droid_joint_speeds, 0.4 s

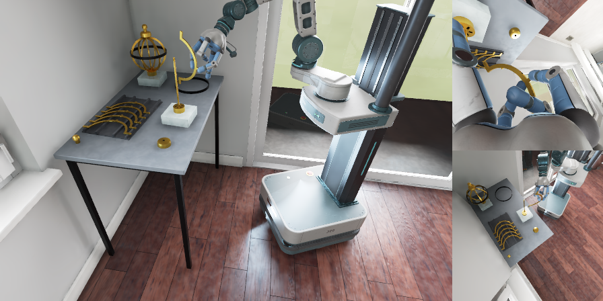R joints 63 -50 8 112 -32 17 -41, 637 -81 1056, 66 38 -66, 36 60 71, 84, tips 0 -126 136, 15 0 157, 0 -23 99, -15 0 157. Torso joints 568. Base. Camera 805 937 1457, -22 -75 -62, -96 26 2

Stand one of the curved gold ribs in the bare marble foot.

[0.06, 0.13, 0.48, 0.22, -0.16, -0.66, 0.17, 0.48, 0.000, 0.000, 0.000, 0.000, 0.000, 0.000, 0.000, 0.000, 0.000, 0.000, 0.000, 0.000, 0.000, 0.000, 0.000, 0.000]
